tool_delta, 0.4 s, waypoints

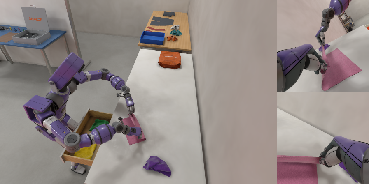R 21 1063 721, 22 95 22, 98 -21 -5, 0, tips 16 44 124, 22 52 126, 4 44 124, -12 47 122. L -51 1088 962, 15 88 -44, -32 47 82, 0, tips 17 -47 125, 23 -55 127, 5 -46 125, -12 -47 122. Base. Camera 1956, 1 66 75, 100 -2 0

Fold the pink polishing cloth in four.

R487473511497501501500t504534481i497476488m501492495r500500500 L520506509500500500500t502464480i496527487m501510494r500499500
